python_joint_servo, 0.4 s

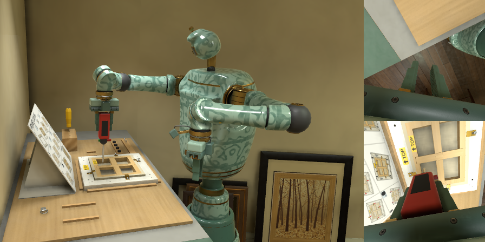R joints 97 18 -81 81 -134 123 117, 523 -73 1100, 2 0 -100, -99 13 -2, 42. L joints 102 84 -95 121 -125 110 -49, 365 398 1044, 0 0 -100, -77 -63 0, 24. Torso joints 364. Base. Camera 944 1240 1450, -50 -83 -22, -86 51 5
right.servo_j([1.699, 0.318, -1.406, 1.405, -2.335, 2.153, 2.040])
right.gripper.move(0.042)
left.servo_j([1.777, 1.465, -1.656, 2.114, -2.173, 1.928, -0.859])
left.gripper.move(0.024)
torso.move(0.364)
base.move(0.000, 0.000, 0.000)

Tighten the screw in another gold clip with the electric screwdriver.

right.servo_j([1.667, 0.508, -1.327, 1.914, -2.310, 2.263, 2.323])
right.gripper.move(0.032)
left.servo_j([1.776, 1.465, -1.656, 2.114, -2.174, 1.928, -0.859])
